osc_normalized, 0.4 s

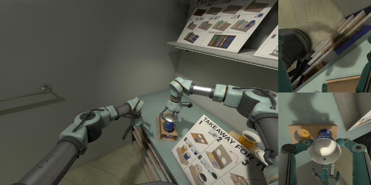R 547 -277 158, 0 0 -100, -72 70 0, 70, tips 0 -42 146, 37 21 146, -38 22 147. L 578 -60 33, 1 0 -100, 100 3 1, 142, tips 0 109 127, 93 -54 131, -95 -55 129. Base. Camera 116 -15 657, 83 -11 -55, -13 -99 0

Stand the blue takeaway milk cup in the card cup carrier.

[0.010, 0.002, -0.246, 0.004, 0.014, 0.000, 0.23, 0.000, 0.000, 0.000, 0.000, 0.000, 0.000, 0.000, 0.000, 0.000, 0.000, 0.000, 0.000, 0.000, 0.000, 0.000, -1.00, 0.000, 0.000, 0.000, 0.000, 0.000, 0.000, 0.000, 0.000, 0.000, 0.000, 0.000, 0.000]
